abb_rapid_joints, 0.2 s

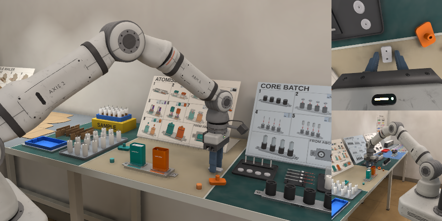R joints 13 52 73 0 56 -117, 706 -153 815, 0 0 -100, -97 -24 0, 39. Torso joints 429. Base. Camera -61 -696 1208, 68 70 -21, 72 -70 0
MoveAbsJ [13.3,51.8,72.7,0.0,55.6,-117.3], vmax, fine, tool0;
g_MoveTo 39.4;
Set_torso [428.7];
Set_base [0.0,0.0,0.0];

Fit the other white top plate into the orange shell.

g_MoveTo 22.4;
